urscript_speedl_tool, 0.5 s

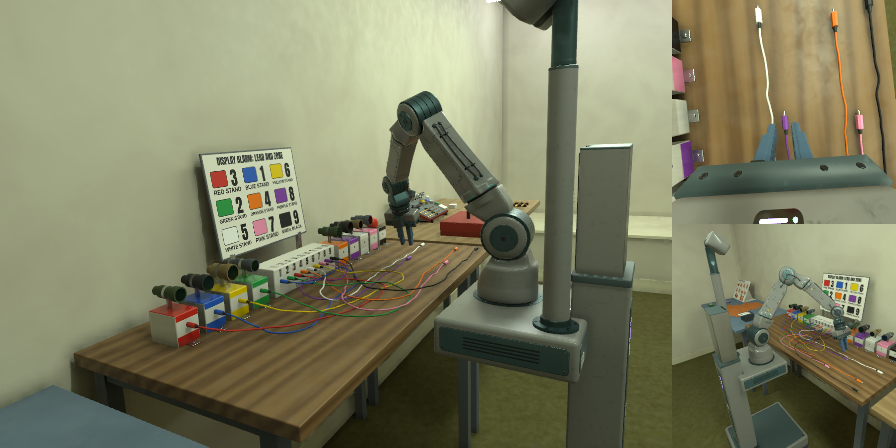R 229 369 1615, 19 94 28, 84 -1 -54, 20. Base. Camera 440, -1 18 98, 100 5 0

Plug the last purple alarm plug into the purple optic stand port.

speedl(in_tool([0.001, 0.001, 0.013, 0.00, 0.00, 0.00]), a=5)
rq_move(208)
set_base([0.000, 0.000, 0.000])
